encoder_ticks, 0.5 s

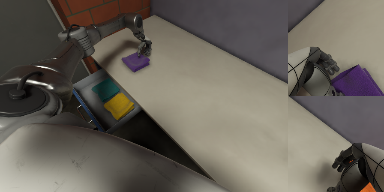R joints 61 128 -92 118 -105 27 -135, 373 -591 1002, -1 0 -100, 91 -41 0, 46, tips 14 20 134, 25 82 135, 6 82 135, -11 82 131. L joints 58 47 -53 48 -98 63 160, 749 329 866, -25 12 -96, -86 42 28, 53, tips 13 -16 134, 25 -85 135, 6 -85 135, -11 -86 132. Torso joints 746. Base. Head 25 58. Camera 117 28 1430, 48 22 -85, 42 -91 0
2742,3504,999,3386,854,2352,513,46,14,20,134,25,82,135,6,82,135,-11,82,131,2712,2586,1443,2593,928,2760,3869,53,13,-16,134,25,-85,135,6,-85,135,-11,-86,132,746,0,0,2048,2332,2707

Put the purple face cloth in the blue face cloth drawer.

2742,3505,999,3387,854,2352,513,45,13,21,134,25,82,135,6,82,135,-11,82,131,2697,2648,1465,2697,937,2742,3909,53,13,-16,134,25,-85,135,6,-85,135,-11,-85,132,746,0,0,2048,2331,2707
